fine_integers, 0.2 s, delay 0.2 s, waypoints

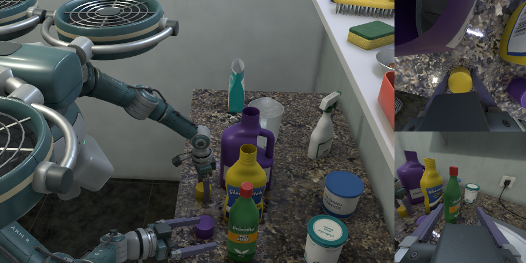R 384 91 191, 75 61 -26, 63 -78 1, 80. L 314 413 16, 4 3 -100, 51 -86 0, 52. Camera 538 -599 1007, -19 79 -58, 97 24 0
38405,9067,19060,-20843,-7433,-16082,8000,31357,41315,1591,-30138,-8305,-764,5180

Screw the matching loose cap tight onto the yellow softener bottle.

38411,9129,19042,-20787,-7440,-16058,8000,31340,41328,2191,-30148,-8224,-770,4410
